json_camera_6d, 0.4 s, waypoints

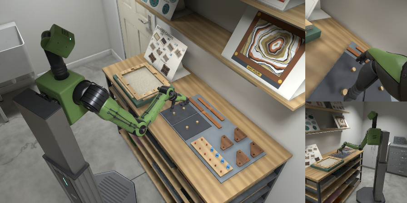R 175 31 1718, 7 72 69, 85 -40 34, 96, tips 15 -12 123, 24 105 124, 6 106 125, -10 40 66. Base. Camera 1294, -6 -72 -70
{"arm": {"position": [0.175, 0.031, 1.718], "rotation": [-0.522, -0.563, 0.641, 0.850, -0.404, 0.338], "gripper": 0.096, "thumb": [0.015, -0.012, 0.123], "index": [0.024, 0.105, 0.124], "middle": [0.006, 0.106, 0.125], "ring": [-0.010, 0.040, 0.066]}, "base": [0.000, 0.000, 0.000]}

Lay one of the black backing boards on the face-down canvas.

{"arm": {"position": [0.177, 0.061, 1.743], "rotation": [-0.531, -0.560, 0.636, 0.845, -0.408, 0.347], "gripper": 0.096, "thumb": [0.015, -0.012, 0.123], "index": [0.024, 0.105, 0.124], "middle": [0.006, 0.106, 0.125], "ring": [-0.010, 0.040, 0.067]}, "base": [0.000, 0.000, 0.000]}
